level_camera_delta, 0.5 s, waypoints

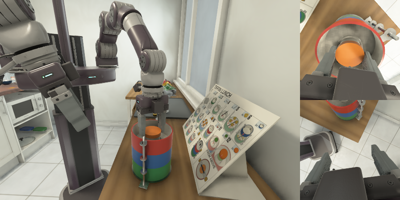R -169 131 293, 30 93 20, 54 0 -84, 94. L 9 233 403, 1 100 0, -90 1 -44, 61. Base. Camera 1250, 0 30 95, 100 -1 0

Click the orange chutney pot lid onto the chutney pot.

R499500500 L499514501499500501492 B500500500
